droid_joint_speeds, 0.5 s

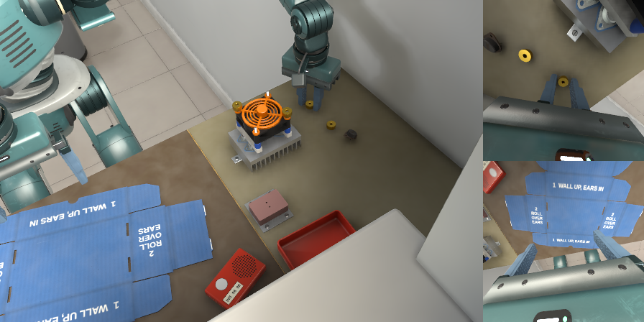R joints 102 12 -84 92 -78 98 -99, 417 13 988, 0 0 -100, 0 -100 0, 110. L joints 70 95 -86 97 89 -74 -61, 335 547 800, 1 0 -100, -90 -44 -1, 26. Torso joints 310. Base. Camera 872 147 1459, -57 23 -79, 49 86 -10

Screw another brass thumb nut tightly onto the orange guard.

[0.00, 0.00, 0.00, 0.00, 0.00, 0.00, 0.00, 0.00, 0.00, 0.00, 0.00, -0.01, 0.02, 0.00, -0.02, 0.86, 0.000, 0.000, 0.000, 0.000]
